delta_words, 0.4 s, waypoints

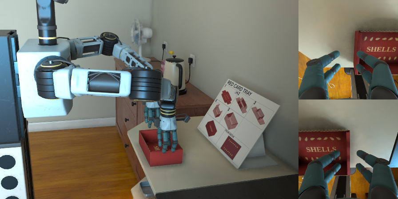R 84 573 1145, 0 100 0, 23 0 -97, 38, tips 19 -27 131, 19 27 131, -19 27 131, -19 -27 131. L 27 567 1377, 0 100 0, 24 0 -97, 39, tips 18 28 131, 19 -28 131, -19 -28 131, -19 27 131. Base. Camera 658, 1 31 95, 100 -3 0

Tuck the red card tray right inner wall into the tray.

R right 6 near 23 tipaway 0 close 1t500500500i500500500m500500500r500501499 L down 6 close 1t500499500i500500500m500500500r500500500 B500500500
